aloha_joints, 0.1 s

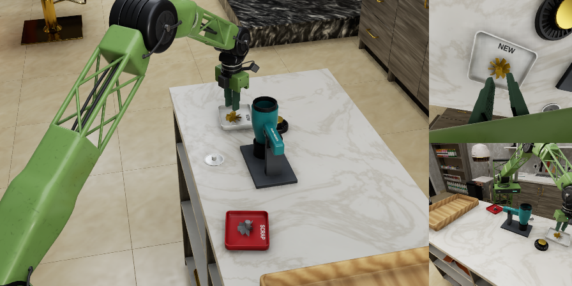R joints -16 54 69 0 57 -160, 1016 271 48, 0 0 -100, -6 -100 0, 24. Torso joints 641. Base. Camera -140 -896 1057, 56 60 -57, 72 -69 -3
[-0.277, 0.938, 1.210, -0.002, 0.996, -2.801, 0.23, 0.641, 0.000, 0.000, 0.000]

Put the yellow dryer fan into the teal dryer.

[-0.276, 0.954, 1.199, -0.002, 0.992, -2.802, 0.23, 0.641, 0.000, 0.000, 0.000]
